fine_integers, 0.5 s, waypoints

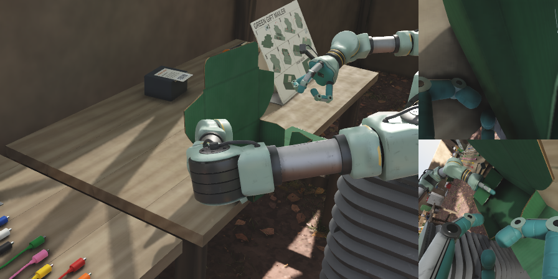R 442 -197 959, 15 92 -37, 6 -38 -92, 21, tips 0 -16 150, 17 10 108, -17 10 108. L 477 107 778, 2 -49 -87, 3 -87 49, 83, tips 0 110 127, 16 -9 108, -16 -10 108. Base. Camera -67 1107 1539, 46 -75 -48, -84 -55 5
44211,-19686,95886,-19534,422,-1853,2052,0,-1580,14954,1665,971,10816,-1706,987,10824,47713,10695,77844,26328,504,217,8282,0,11024,12673,1632,-950,10812,-1640,-981,10834,0,0,0

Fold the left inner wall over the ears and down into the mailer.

44292,-19719,95815,-19567,497,-1952,6095,0,-7987,14753,1696,917,10831,-1689,985,10807,47624,10771,77266,26346,534,128,8424,0,11327,12517,1644,-971,10831,-1656,-941,10821,1,42,1
